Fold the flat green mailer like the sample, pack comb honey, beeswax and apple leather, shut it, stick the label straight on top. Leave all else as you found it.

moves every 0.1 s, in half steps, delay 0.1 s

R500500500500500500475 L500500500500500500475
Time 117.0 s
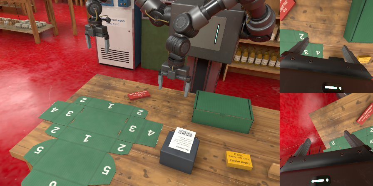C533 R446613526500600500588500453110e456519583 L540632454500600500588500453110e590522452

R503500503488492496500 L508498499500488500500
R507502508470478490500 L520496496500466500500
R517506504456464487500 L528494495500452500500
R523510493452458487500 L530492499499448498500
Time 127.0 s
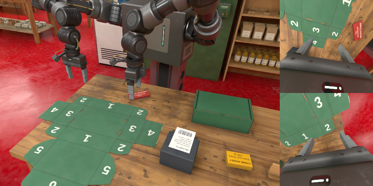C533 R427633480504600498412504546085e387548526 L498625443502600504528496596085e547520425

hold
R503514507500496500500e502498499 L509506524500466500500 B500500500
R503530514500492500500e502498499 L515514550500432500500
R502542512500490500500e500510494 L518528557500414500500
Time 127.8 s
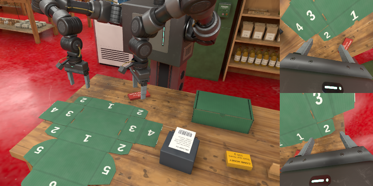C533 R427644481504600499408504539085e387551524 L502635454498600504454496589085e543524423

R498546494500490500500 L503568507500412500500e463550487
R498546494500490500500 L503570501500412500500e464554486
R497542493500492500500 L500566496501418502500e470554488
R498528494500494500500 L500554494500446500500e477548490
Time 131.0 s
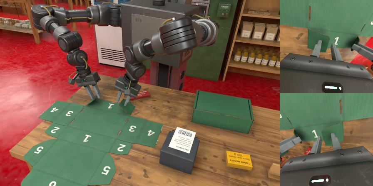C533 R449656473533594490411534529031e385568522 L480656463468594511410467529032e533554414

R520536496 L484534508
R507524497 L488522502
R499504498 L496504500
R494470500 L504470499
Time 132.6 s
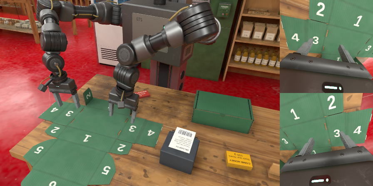C533 R422648442512599496406513531084e399557503 L484648422489599504406489531085e544544412

R437554426503500514500 L509552402496500489500e488562485
R455542445502500510500 L505540429495500493500e491552488
R474528467 L504524460e497534493
R489512487 L501508485
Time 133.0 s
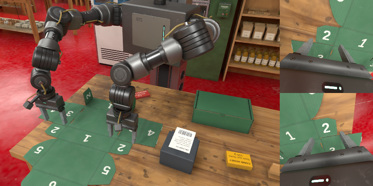C533 R411657429505600499405505531084e413565490 L486657404496600502405495531085e542555409

hold
L499500503
hold
hold
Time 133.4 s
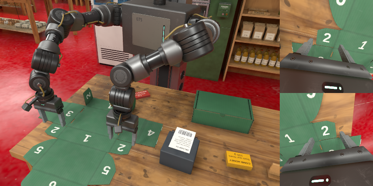C533 R410658428504600498405505531084e415567488 L486657403496600501405496531085e542557409

R501522497 L498524501
R504542499 L496544501
R506546498 L496546501
R503530497 L494528500
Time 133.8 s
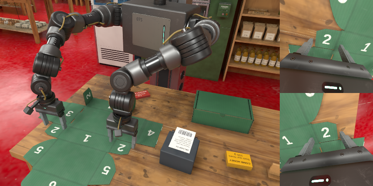C533 R411663428505600498405505531084e416570487 L485663404496600502405496531085e541560409

R509512496 L490512502
R516504498501498502500 L485504506499500498500
R516500496506498515500 L485500506496500484500
R509490496508500525500 L486490503492500475500e436502534
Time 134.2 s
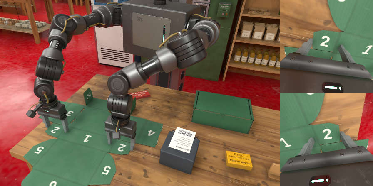C533 R412665427502600499405502531085e417573486 L484665404498600501405498531086e538563409

R515474494502500510500 L483474505496500491500e473496515
R520458492497500486489 L477460507504500516489
R528444489490500468500 L473444508510500532500
R539442489487498460473 L465442514513500540477
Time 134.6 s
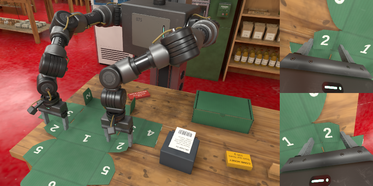C533 R412658427498600501405498532087e420568484 L483659404502600499405502530079e534561412

R550456485485496456500 L453452518515500544500
R562478482488496453477 L439468524516502545479
R563502480490498459500 L436494523515502537500
R563526480493500466484 L430520525513502529483
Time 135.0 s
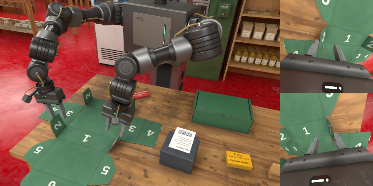C533 R420646424521597491407523529045e412563490 L477646406477597506408476530046e548557406

R555548483 L436546523509500518500
R545562484500500489500 L443564520
R546558480 L454576514
R541544484 L459546512
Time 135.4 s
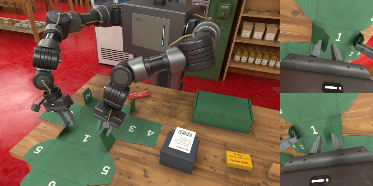C533 R430654421532594490410534529032e412569490 L465654410469594511410467529032e546564406

R534538493 L477538511
R520532496 L484534508
R507522497 L491522504
R499506498 L496506501
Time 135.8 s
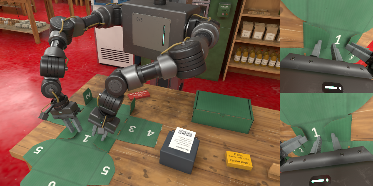C533 R436661419532594489410534529032e415575487 L460661412468594510410466529032e540571408

R494472500 L504472499
R486436503500500500500 L512436498502500499500e516450498
R478410511500500506500 L523410498498500494500
R474412527503500514500 L535412508495500487500
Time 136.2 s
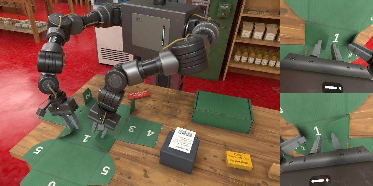C533 R434653419532594489410534529032e414571488 L461654411468594511410466529032e541567407

R470438555506500515500 L556438528496500484500
R463470581506500515540e443454557 L577470543496500484540
R455496593505500513540e434470567 L591496546496500484540
R446506592505500513540 L596506542497500486540
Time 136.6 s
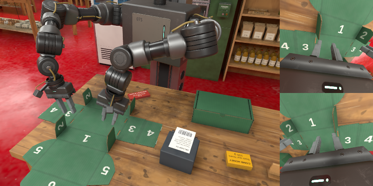C533 R428643432522597492407523530044e407560495 L474643417477597507407476530032e546555408

R438518584505500513533 L599516532497500486540
R432526578505500513500 L604528524497500486538e547498488
R427536567505500513500 L602538514497500486500e543502490
R423542562504500511500 L601542506497500486500
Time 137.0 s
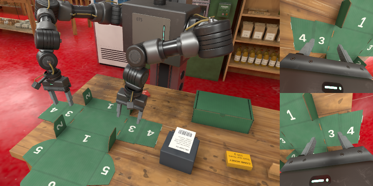C533 R415646448513599495406514530072e395557508 L494647423486599504406486530083e556553405

R421548556505500513500 L596546499497500486500
R423546549504500511500 L590548495497502486500
R443536535503500507500 L569538495
R465524520501500504500 L542524497499500496500
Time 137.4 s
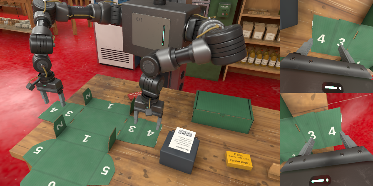C533 R400655459505600498405506531084e389561516 L512656423495600502405495531085e565556403

R486512508 L519510499
R494504502
L500500500
hold
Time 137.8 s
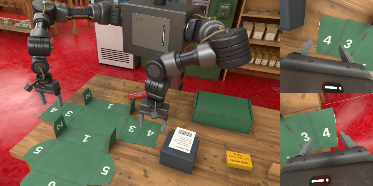C533 R397658461504600498405505531084e388563518 L516658422496600501405495531085e569559402

hold
R499520498 L497522499
R497540499 L495542498
R500544500 L493544498
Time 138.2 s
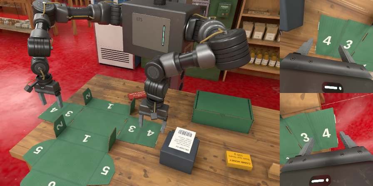C533 R397660461504600498405505531084e388563517 L516660422496600501405496531085e568559402

R503528497 L491528499
R514512497 L486512503
R520502496501500504500 L482502509499500498500
R516496496507500517500 L481498507495500487500e433486515
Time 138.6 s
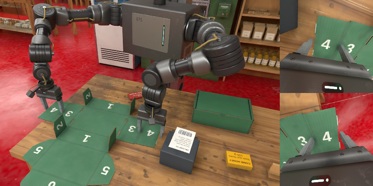C533 R398665460504600498405504531084e388568516 L514665422497600501405497531086e565564401

R507488495508500525500 L488490502492500475500
R510472494502500510500e517468483 L484472504496500489500
R516456492494500485496e492470518 L479456506505502513496
R526440490487500462500 L475442508513502538500
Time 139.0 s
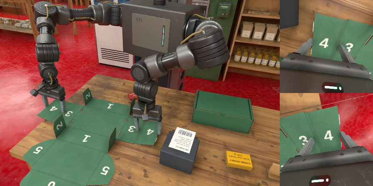C533 R399662460494600502405494531086e392564511 L512662423507600498405507530087e554560404

R533436491483498446500 L472436511517500555491
R541440488480498437493 L463438515521500565500
R540454487479500435490 L456450515521500565493
R530480488483502446500 L462478508516500552500
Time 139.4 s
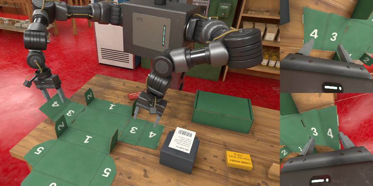C533 R405649458528596491409529529074e386562522 L507650425472596509409470530074e577559402

R528500489487500462496 L467498509513500538496
R531488490494500479500 L471488509508500520500
R531460490497500493495 L471460509503500507495
R542438486500500504500 L458440514499500496500e449446501
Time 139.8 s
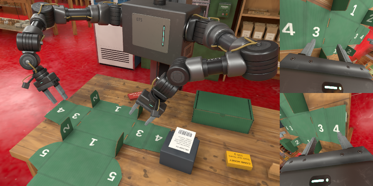C533 R411646456549586484418551527065e382568528 L501647426452586516418449527065e591567401

R558436484502500510490 L442436523496500491490e416430505
R579448476506500515500 L422446526494500485500
R593464470507500517497 L407462530493500483497
R604482464506500515500 L395482532496500484500
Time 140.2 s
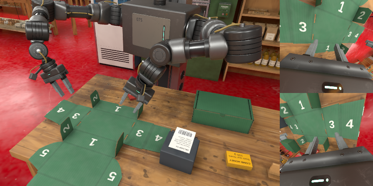C533 R424635452542590486415544528051e385561524 L488635431458590514415456528052e576555402

R603500466504500511500e545482433 L397500534496500489500
R571506479e533492453 L430506523498500494500
R525502492501500502518 L475504508499500498518
R472494511503500507500 L531496490497500493500
